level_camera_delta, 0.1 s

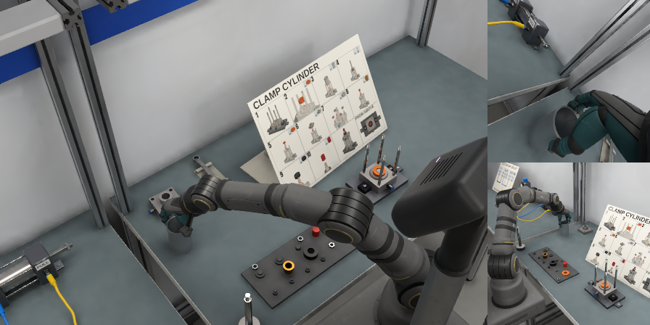R -197 1143 876, 0 100 0, -79 -1 61, 50, tips 13 6 104, 20 68 105, 5 68 105. Base. Camera 1220, -2 72 69, 100 3 0

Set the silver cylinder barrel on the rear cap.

R513472505500501500485t501528496i499486498m500485496
